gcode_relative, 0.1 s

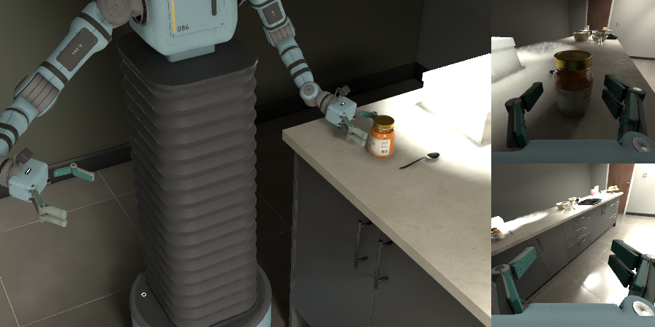R 462 -463 230, 68 70 -22, 69 -71 -14, 117. L 337 428 59, 93 34 -17, 34 -94 0, 100. Camera 1754 -743 1186, -73 39 -57, 47 88 -1

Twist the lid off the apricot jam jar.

T1 G91 G1 X11.0 Y12.9 Z-0.2 A8.4 B3.3 C-2.9 S112.9
T2 G91 G1 X7.4 Y2.5 Z-2.4 A0.0 B0.0 C0.0 S95.8
